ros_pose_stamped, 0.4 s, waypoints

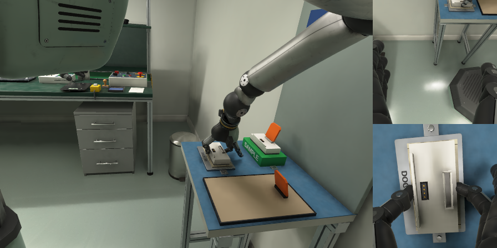R 516 -181 35, 32 26 -91, 64 -77 0, 51, tips 0 -35 144, 23 79 145, 0 33 146, -23 87 141. L 348 352 264, 46 -69 -55, -83 -56 0, 126, tips 0 76 145, 23 -74 147, 0 -74 147, -23 -74 147. Base. Camera -137 -392 425, 81 43 -40, 50 -87 7
right_pose: {position: {x: 0.5164, y: -0.1811, z: 0.0352}, orientation: {x: -0.920, y: -0.331, z: -0.197, w: 0.071}}
right_gripper: {position: 0.0505}
right_thumb: {thumb_x: 0.0000, thumb_y: -0.0347, thumb_z: 0.1439}
right_index: {index_x: 0.0230, index_y: 0.0795, index_z: 0.1447}
right_middle: {middle_x: 0.0000, middle_y: 0.0335, middle_z: 0.1455}
right_ring: {ring_x: -0.0230, ring_y: 0.0875, ring_z: 0.1411}
left_pose: {position: {x: 0.3483, y: 0.3518, z: 0.2639}, orientation: {x: 0.778, y: -0.415, z: 0.416, w: 0.223}}
left_gripper: {position: 0.1261}
left_thumb: {thumb_x: 0.0000, thumb_y: 0.0758, thumb_z: 0.1449}
left_index: {index_x: 0.0230, index_y: -0.0741, index_z: 0.1465}
left_middle: {middle_x: 0.0000, middle_y: -0.0741, middle_z: 0.1465}
left_ring: {ring_x: -0.0230, ring_y: -0.0741, ring_z: 0.1465}
base: {forward: 0.0000, left: 0.0000, turn_left: 0.000}

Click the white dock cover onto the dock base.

right_pose: {position: {x: 0.5168, y: -0.1799, z: 0.0212}, orientation: {x: -0.920, y: -0.331, z: -0.194, w: 0.072}}
right_gripper: {position: 0.0355}
right_thumb: {thumb_x: 0.0000, thumb_y: 0.0033, thumb_z: 0.1293}
right_index: {index_x: 0.0230, index_y: 0.0792, index_z: 0.1448}
right_middle: {middle_x: 0.0000, middle_y: -0.0197, middle_z: 0.1177}
right_ring: {ring_x: -0.0230, ring_y: 0.0888, ring_z: 0.1405}
left_pose: {position: {x: 0.3484, y: 0.3518, z: 0.2638}, orientation: {x: 0.778, y: -0.415, z: 0.416, w: 0.223}}
base: {forward: 0.0001, left: 0.0000, turn_left: 0.000}
